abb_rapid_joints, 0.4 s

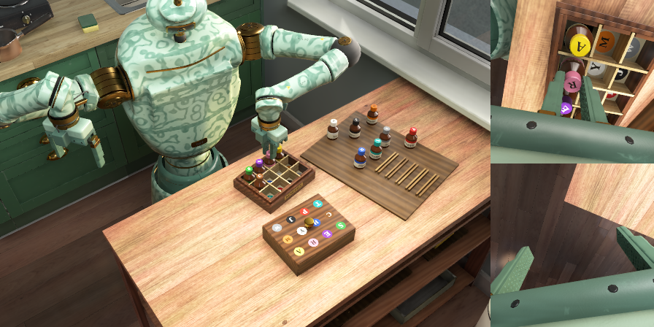R joints 164 78 -114 115 -132 160 -160, 362 -393 329, -1 1 -100, 74 67 0, 110. L joints 112 43 -103 133 119 -97 45, 379 151 92, -1 0 -100, 96 28 -1, 21. Torso joints 223. Base. Camera 1412 -433 1237, -64 31 -71, 47 88 -4
T_ROB_R: MoveAbsJ [164.2,77.7,-113.5,115.1,-131.8,159.6,-160.4], vmax, fine, tool0;
T_ROB_R: g_MoveTo 110.0;
T_ROB_L: MoveAbsJ [111.7,43.0,-103.3,133.1,119.1,-96.5,44.9], vmax, fine, tool0;
T_ROB_L: g_MoveTo 20.8;
Set_torso [222.5];
Set_base [0.0,0.0,0.0];

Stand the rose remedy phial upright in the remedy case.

T_ROB_L: MoveAbsJ [110.5,42.8,-103.7,132.9,117.4,-96.0,44.8], vmax, fine, tool0;
T_ROB_L: g_MoveTo 35.8;
Set_base [0.1,0.0,0.0];
